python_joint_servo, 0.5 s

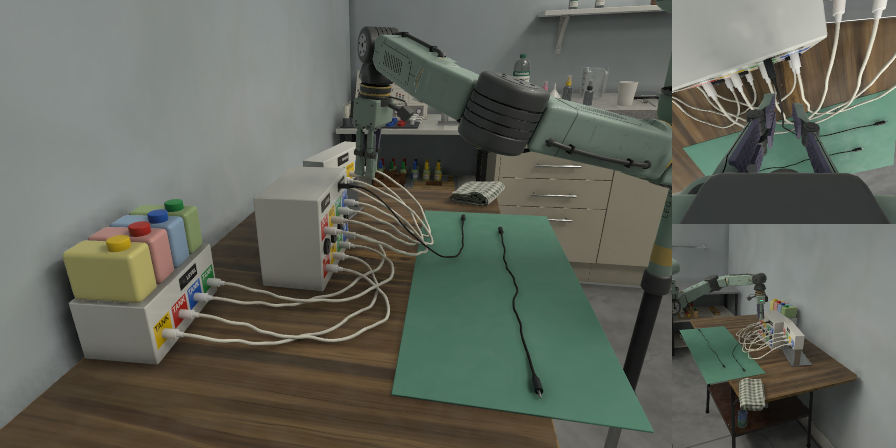R joints -12 104 77 88 -100 -98 -40, 696 -311 974, 8 -7 -99, -61 -80 0, 22. Torso joints 617. Base. Camera 857 640 1229, -8 -92 -37, -99 10 -4
arm.servo_j([-0.216, 1.816, 1.351, 1.532, -1.746, -1.709, -0.706])
arm.gripper.move(0.022)
torso.move(0.617)
base.move(0.000, 0.000, 0.000)

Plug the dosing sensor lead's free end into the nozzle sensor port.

arm.servo_j([-0.150, 1.786, 1.314, 1.661, -1.767, -1.707, -0.533])
